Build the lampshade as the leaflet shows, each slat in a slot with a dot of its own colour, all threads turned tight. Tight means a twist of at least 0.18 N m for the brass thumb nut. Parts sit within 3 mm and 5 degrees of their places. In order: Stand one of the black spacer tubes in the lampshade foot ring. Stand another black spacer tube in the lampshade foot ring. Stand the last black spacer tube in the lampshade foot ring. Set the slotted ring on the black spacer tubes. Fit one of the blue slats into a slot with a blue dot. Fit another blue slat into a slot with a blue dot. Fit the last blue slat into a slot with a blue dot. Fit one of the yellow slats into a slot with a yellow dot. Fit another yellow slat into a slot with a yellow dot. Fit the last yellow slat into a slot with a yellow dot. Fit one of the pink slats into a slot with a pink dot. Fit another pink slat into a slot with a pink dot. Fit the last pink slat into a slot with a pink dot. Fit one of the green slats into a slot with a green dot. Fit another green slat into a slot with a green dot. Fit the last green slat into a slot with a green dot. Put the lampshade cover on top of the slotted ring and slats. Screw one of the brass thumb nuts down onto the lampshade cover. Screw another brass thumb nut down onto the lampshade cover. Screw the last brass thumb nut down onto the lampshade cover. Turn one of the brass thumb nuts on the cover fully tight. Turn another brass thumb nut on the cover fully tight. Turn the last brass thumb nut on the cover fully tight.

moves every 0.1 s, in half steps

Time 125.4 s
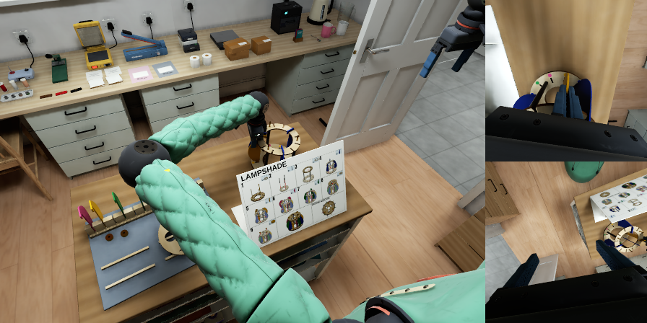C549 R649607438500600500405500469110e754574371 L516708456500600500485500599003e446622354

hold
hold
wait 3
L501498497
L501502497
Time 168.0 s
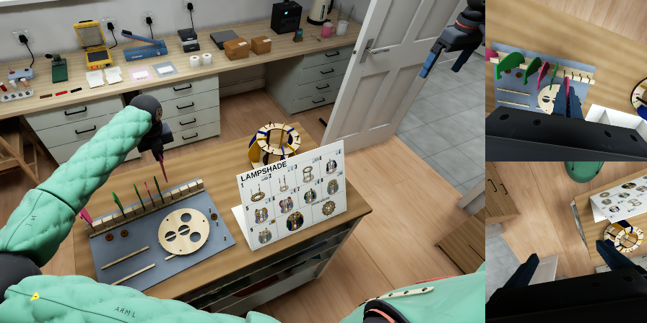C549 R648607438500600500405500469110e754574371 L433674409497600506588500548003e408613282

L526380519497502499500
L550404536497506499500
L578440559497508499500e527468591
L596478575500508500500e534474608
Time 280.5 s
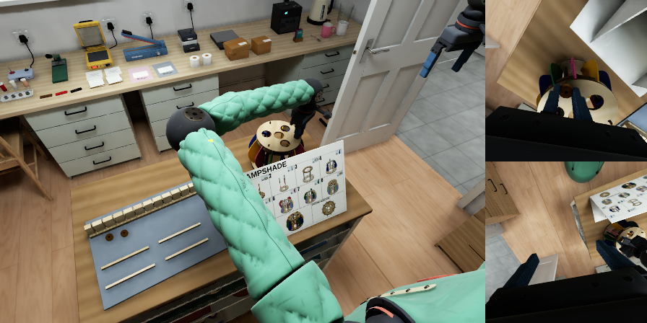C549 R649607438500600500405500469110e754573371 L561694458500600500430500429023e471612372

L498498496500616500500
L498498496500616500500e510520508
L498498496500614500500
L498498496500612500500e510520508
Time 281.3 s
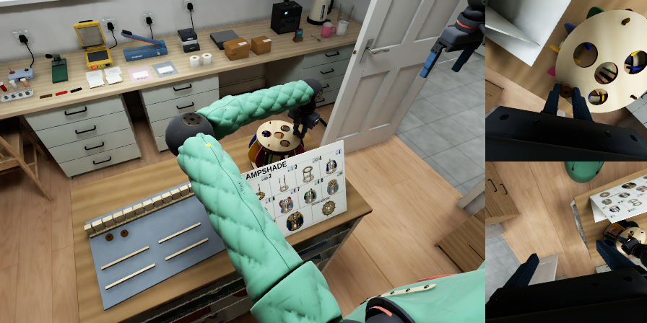C549 R649607438500600500405500469110e754573371 L562694458500600500432500574023e470616372

L498498496500614500500
L498498496500614500500e513516509
L497498497500614500500
L497498497500614500500e513516509
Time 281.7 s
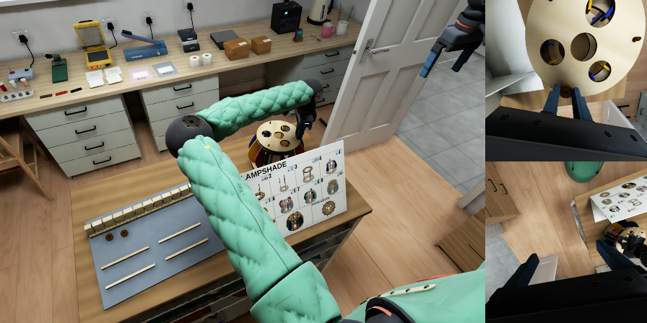C549 R649607438500600500405500469110e754573371 L562694458500600500507500600023e469617372

L497498497500612500500
L499498498500614500500e513518509
Re492502512 L499498498500612500500
L499498498502614499500e512510508
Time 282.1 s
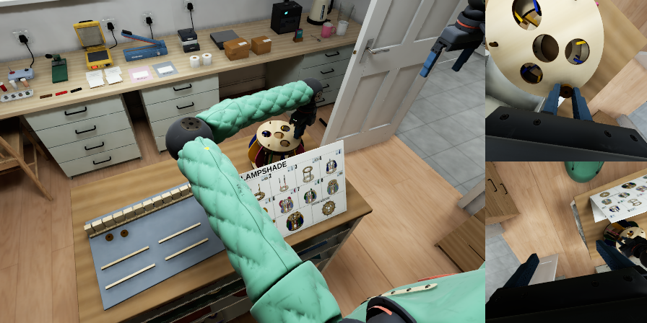C549 R648607438500600500405500469110e754573371 L562694458500600500577500564023e469619372

L497498497502614499500
L497498497500614500500
L497498499500610500500e513516509
L499498498502614499500
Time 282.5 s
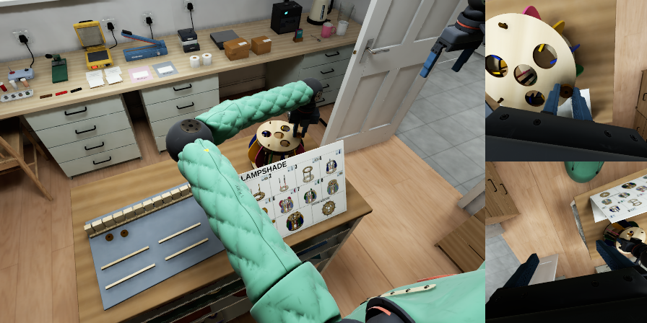C549 R649607438500600500405500469110e754573371 L561694458500600499600500490023e469621372

L499498498502614499500e512506508
L498498496500594500510
L498498496500550500500
hold
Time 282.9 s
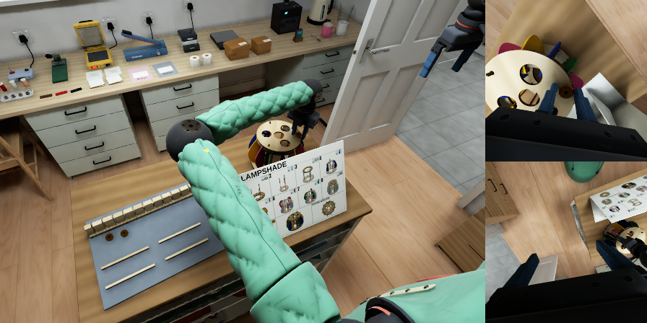C549 R649607438500600500405500469110e754574371 L561694458500600500581500441033e469621372

hold
L498496496500500500500
hold
hold
L500496496500456500500
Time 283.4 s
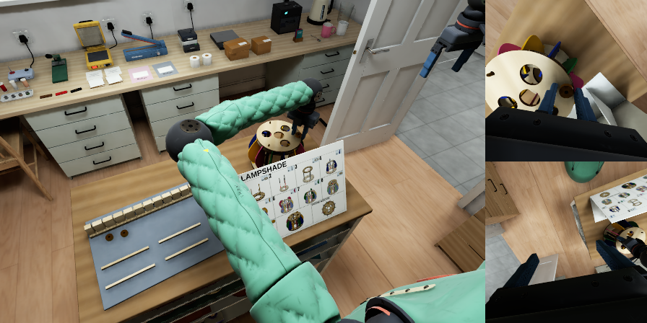C549 R649607438500600500405500469110e754574371 L561694458500600500582500442033e469621372

L498496496500410500500e512504508
L498496496500388500500
L499496498502386499500e512500508
L499498498500386500500
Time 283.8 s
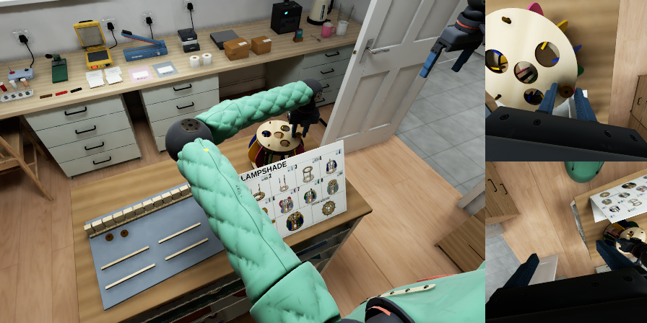C549 R649608438500600500405500469110e754574371 L561694458500600500599500516033e469620372

L499496498500386500500
L500496496500386500500e512502508
L498496496500386500500
L499496498500384500500e515496509
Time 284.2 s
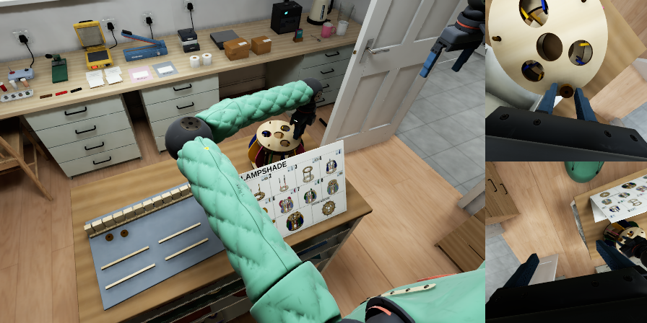C549 R649607438500600500405500469110e754573371 L561694458500600500556500583033e469619372

L498498496500388500500
L498496496500388500500
L498496496500388500500e512502508
L498498496500390500500
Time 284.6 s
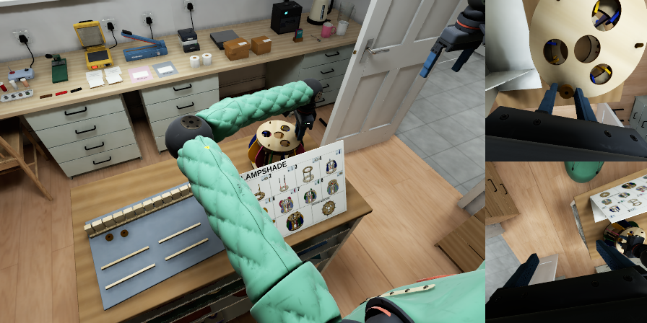C549 R649607438500600500405500469110e754574371 L561694458500600500480500598033e469618372

L499496498500386500500e515496509
L498498496500386500500
L499494498500386500500
L499496498500388500500e512504508
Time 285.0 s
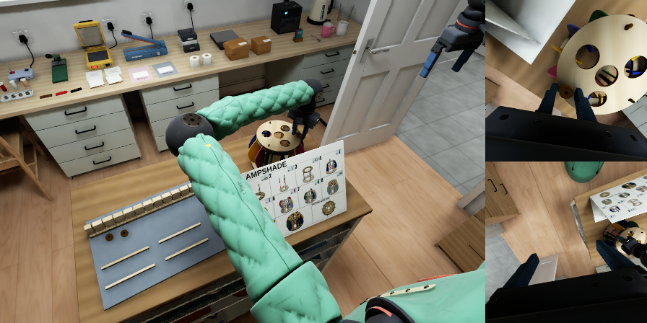C549 R649607438500600500405500469110e754574371 L561694458500600500415500553033e470616372

L499496498500386500500
L498496496502388499500e516498510
L498498496502384499500
L498496496500386500500e515498509
